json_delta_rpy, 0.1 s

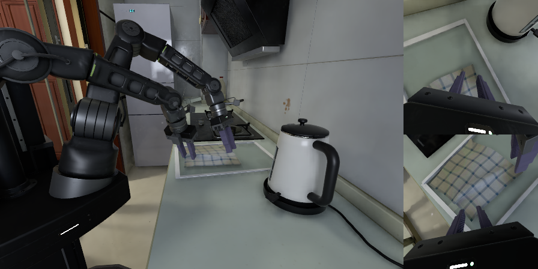R 120 493 854, -11 40 -91, 97 26 0, 33. L 233 631 869, 36 6 -93, 18 -98 1, 33. Camera 613 13 1166, -63 71 -31, 75 66 -1

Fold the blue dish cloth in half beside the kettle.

{"right": {"position": {"x": -0.1, "y": 0.6, "z": -3.9}}, "left": {"position": {"x": 5.7, "y": 0.9, "z": -7.4}, "rotation": {"roll": -0.2, "pitch": 0.1, "yaw": -1.7}}}
